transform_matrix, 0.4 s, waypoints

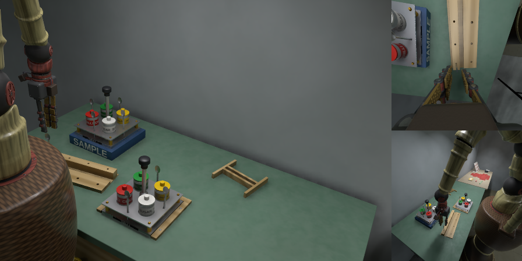R 362 331 156, 0 0 -100, -94 -35 0, 27. Base. Camera -297 -838 896, 69 52 -50, 64 -77 8
matrix: 0.351 -0.936 -0.002 0.362 -0.936 -0.351 0.000 0.331 -0.001 0.001 -1.000 0.156; gripper: 0.027
base: 0.000 0.000 0.000

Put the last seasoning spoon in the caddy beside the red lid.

matrix: 0.359 -0.933 0.003 0.363 -0.933 -0.359 0.006 0.334 -0.004 -0.005 -1.000 0.126
